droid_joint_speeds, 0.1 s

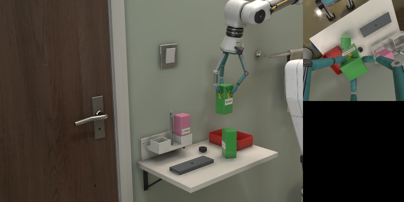R joints 148 31 -109 131 119 -71 56, 448 -29 1067, 19 2 -98, 82 55 17, 47, tips 0 -29 198, 25 15 199, -26 16 199. Torso joints 276. Camera -567 992 1351, 81 -55 -22, -57 -82 -3

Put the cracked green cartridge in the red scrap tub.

[-0.17, 0.47, -0.42, 0.21, -0.52, 0.07, -0.21, 0.82, 0.000, 0.000, 0.000, 0.000, 0.000, 0.000, 0.000, 0.000, 0.000, 0.004]
